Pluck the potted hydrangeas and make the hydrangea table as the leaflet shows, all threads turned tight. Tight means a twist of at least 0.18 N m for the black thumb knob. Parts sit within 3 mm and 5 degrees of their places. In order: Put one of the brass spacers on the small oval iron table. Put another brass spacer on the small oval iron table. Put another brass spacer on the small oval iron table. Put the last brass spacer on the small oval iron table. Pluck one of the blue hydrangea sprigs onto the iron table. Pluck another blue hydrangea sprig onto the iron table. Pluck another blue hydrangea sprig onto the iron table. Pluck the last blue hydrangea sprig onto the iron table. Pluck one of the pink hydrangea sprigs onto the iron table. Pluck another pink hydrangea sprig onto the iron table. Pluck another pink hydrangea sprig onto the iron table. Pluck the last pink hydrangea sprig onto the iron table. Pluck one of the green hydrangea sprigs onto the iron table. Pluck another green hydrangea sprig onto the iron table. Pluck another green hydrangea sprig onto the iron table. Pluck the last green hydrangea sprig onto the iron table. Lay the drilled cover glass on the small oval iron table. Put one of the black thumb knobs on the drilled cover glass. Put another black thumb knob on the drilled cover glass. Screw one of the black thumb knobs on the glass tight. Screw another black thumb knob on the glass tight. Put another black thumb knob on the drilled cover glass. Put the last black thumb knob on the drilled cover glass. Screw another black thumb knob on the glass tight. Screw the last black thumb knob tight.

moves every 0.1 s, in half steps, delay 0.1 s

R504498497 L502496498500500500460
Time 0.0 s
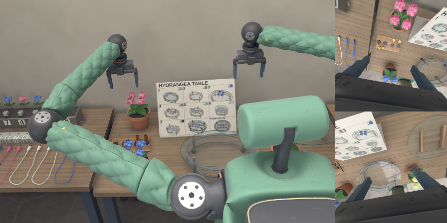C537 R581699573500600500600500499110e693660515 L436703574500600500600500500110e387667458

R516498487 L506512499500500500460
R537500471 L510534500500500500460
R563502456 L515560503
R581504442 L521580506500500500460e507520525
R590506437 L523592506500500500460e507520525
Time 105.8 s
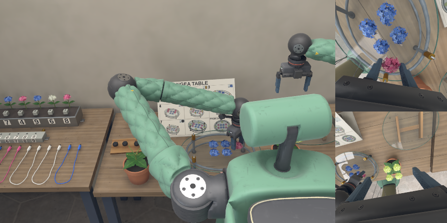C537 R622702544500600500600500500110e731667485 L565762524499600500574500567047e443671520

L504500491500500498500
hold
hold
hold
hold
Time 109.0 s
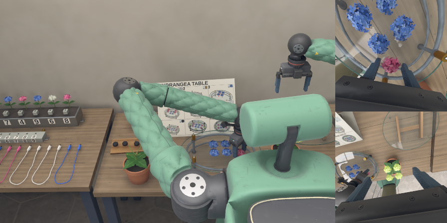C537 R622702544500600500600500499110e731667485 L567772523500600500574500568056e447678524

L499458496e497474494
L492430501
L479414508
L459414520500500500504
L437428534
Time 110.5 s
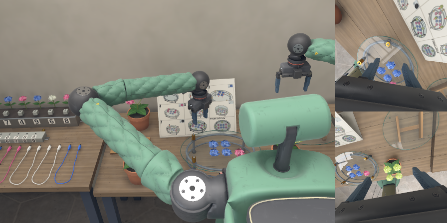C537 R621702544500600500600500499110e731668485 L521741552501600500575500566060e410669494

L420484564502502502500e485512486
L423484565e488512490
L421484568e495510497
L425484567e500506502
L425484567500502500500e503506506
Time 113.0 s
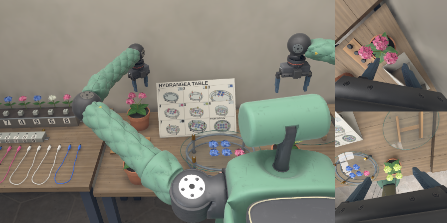C537 R621702544500600500600500499110e731668485 L449736621500600500577500564060e412676498

hold
hold
hold
L502514498
L501534496
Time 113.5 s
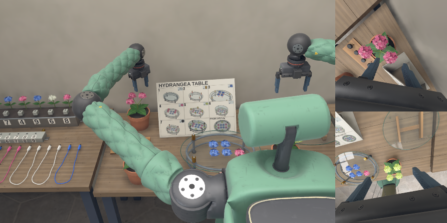C537 R621702544500600500600500499110e731668485 L449736621500600500577500564060e412676498

L499542496
L500540498e516516521
L502532498e516514519
L504520497500500500500
hold
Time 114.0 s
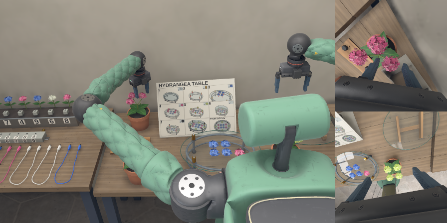C537 R621702544500600500600500499110e731667485 L449747621500600500577500564060e412680499

L502500498
L502496498500500500497
L501496496500500500496
hold
L502496498500500500497
hold
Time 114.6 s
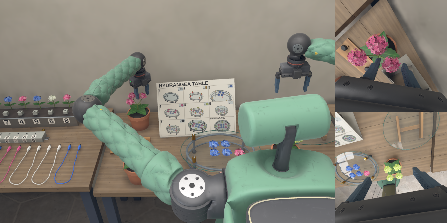C537 R621702544500600500600500499110e731667485 L449748620500600500577500564056e411680499

L502496498500500500497
hold
L500496498500500500497
hold
L502496498500500500497
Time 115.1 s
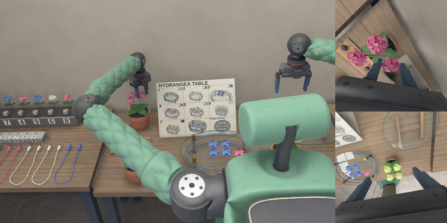C537 R621702544500600500600500499110e731667485 L449748620500600500577500564048e412680499

hold
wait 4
L502488498
L502478498
L504454497
L508442490
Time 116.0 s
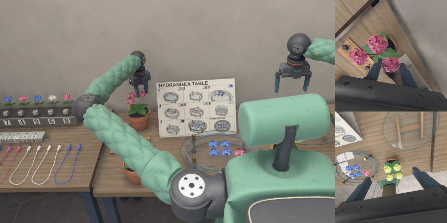C537 R621702544500600500600500499110e731667485 L449745620500600500577500564047e412680499

L533440469e506478501
L560452448e499478492
L573472434500498502500e494488491
L580494426e492496489
L582508426e495502495
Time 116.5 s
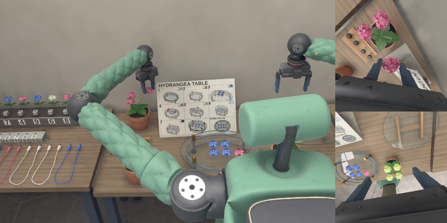C537 R621702544500600500600500499110e731668485 L462734609499600500577500564047e408674494

L582514428e500504502
L582518428500498498500e500504502
L582518428e503506506
L582518428e508506511
L585518429e513504516
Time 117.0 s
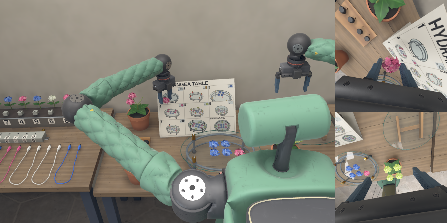C537 R621702544500600500600500499110e731668485 L484739589500600501576500565047e405673490

L583518434e521504525
L588520435498498500500e524504528
L588522437e526506532
L588522437500498498500e531506535
L588522439e535498536
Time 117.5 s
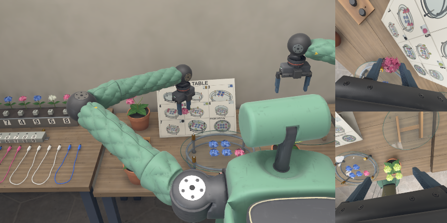C537 R621702544500600500600500499110e731668485 L507745572499600500575500566047e408673493

L589522441
L589522445
L591524444500498500500
L590524447e559504552
L590524449e565502553
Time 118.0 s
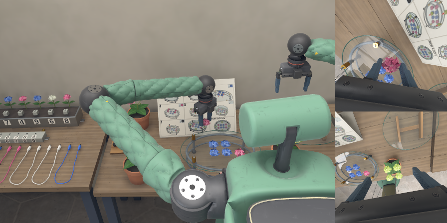C537 R622702544500600500600500499110e731668485 L532752557499600500575500567047e418673503

L594524450e571506556
L593524452e571512554
L595526454500498498500e577512555
L588524457e579514551
L571520464e567514541
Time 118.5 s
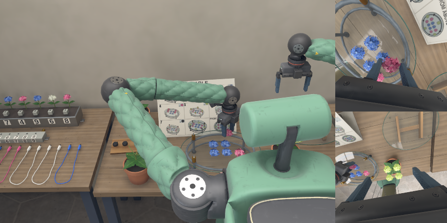C537 R622702544500600500600500499110e731668485 L558760544500600500574500567047e437672517

L554514472
L526504485
L505500495
hold
hold
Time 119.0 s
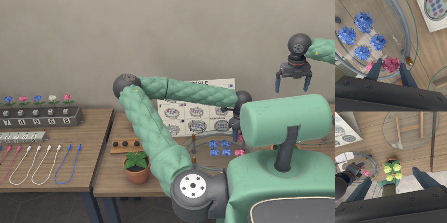C537 R622702544500600500600500500110e731667485 L568763540500600500574500567047e447674523

hold
hold
L498496498
L496496499
hold
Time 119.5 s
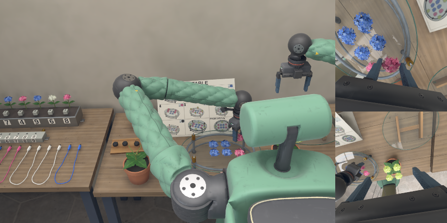C537 R622702544500600500600500499110e731668485 L568763540500600500574500567047e447674523

hold
L498498498
hold
L498506498
L498520498
L497530496
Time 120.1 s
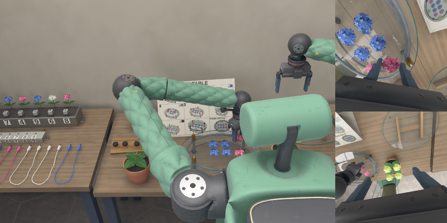C537 R622702544500600500600500499110e731668485 L567764540500600500574500567047e447674523

L497530496
L500524498
L500516498
L498510498
hold
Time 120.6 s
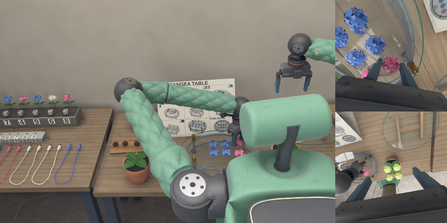C537 R622702544500600500600500499110e731668485 L567771540500600500574500567047e448679524

hold
hold
L499498496500500500509
hold
hold
hold
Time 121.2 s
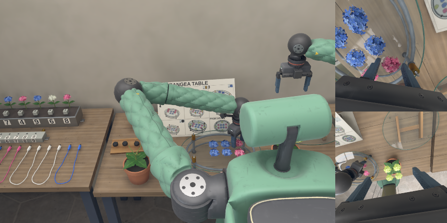C537 R622702544500600500600500499110e731668485 L567772540500600500574500567056e448679524

L498482498e506492501
L498456498
L488430502
L472414511
L451420523500500500504e456468470
L429432536e442478462
